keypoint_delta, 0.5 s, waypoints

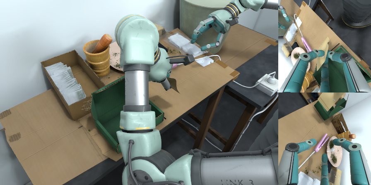R 223 466 720, -75 53 -40, -64 -43 63, 51, tips 0 -34 146, 29 17 147, -29 17 147. L 67 434 468, 33 86 38, 38 25 -89, 2, tips 0 9 145, 8 -4 145, -8 -3 145. Base. Camera 619, -1 72 69, 100 2 0

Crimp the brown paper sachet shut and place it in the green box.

R500500500496498503502502497t500500500i499500500m500500500 L404540436510486519513486511t500497499i493503497m505502497 B500500500
